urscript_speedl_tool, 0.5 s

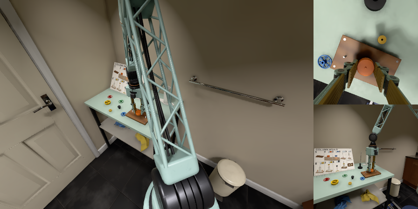R -152 675 741, 0 100 0, 96 0 -28, 49. Camera 740, 0 63 77, 100 0 0

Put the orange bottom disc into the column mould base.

speedl(in_tool([0.000, 0.000, 0.019, 0.00, 0.00, 0.00]), a=5)
rq_move(198)
